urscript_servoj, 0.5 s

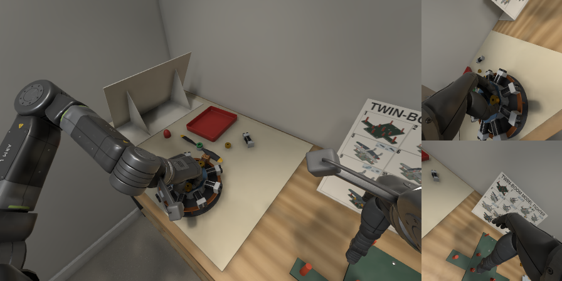R joints 114 49 -67 103 -103 98 -131, 528 -232 1074, 0 0 -100, 100 0 0, 96, tips 15 -12 123, 21 106 124, 4 106 125, -13 107 122, -28 104 102. L joints 129 38 -104 129 72 -86 79, 443 127 938, 3 24 -97, -99 13 0, 18, tips 15 -29 124, 24 -61 126, 6 -62 125, -10 -41 57, -22 -41 51. Torso joints 179. Base. Camera 282 -156 1398, 51 53 -68, 67 -74 -8
servoj([1.9871, 0.8636, -1.1663, 1.7900, -1.8012, 1.7156, -2.2839]) # right
rq_move(0) # right
set_thumb([0.015, -0.012, 0.123]) # right
set_index([0.021, 0.106, 0.124]) # right
set_middle([0.004, 0.106, 0.125]) # right
set_ring([-0.013, 0.107, 0.122]) # right
set_little([-0.028, 0.104, 0.102]) # right
servoj([2.2555, 0.6570, -1.8110, 2.2488, 1.2634, -1.4986, 1.3820]) # left
rq_move(208) # left
set_thumb([0.015, -0.029, 0.124]) # left
set_index([0.024, -0.061, 0.126]) # left
set_middle([0.006, -0.062, 0.125]) # left
set_ring([-0.010, -0.041, 0.057]) # left
set_little([-0.022, -0.041, 0.051]) # left
set_torso([0.179])
set_base([0.000, 0.000, 0.0000])

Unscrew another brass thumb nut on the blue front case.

servoj([1.9862, 0.8648, -1.1662, 1.7917, -1.8010, 1.7149, -2.2831]) # right
servoj([2.2277, 0.8127, -1.7889, 2.2926, 1.2477, -1.2620, 0.9644]) # left
rq_move(177) # left
set_thumb([0.014, -0.022, 0.125]) # left
set_index([0.024, -0.069, 0.126]) # left
set_middle([0.006, -0.069, 0.125]) # left
set_ring([-0.010, -0.040, 0.059]) # left
set_little([-0.021, -0.040, 0.053]) # left
set_base([0.000, 0.000, -0.0001])
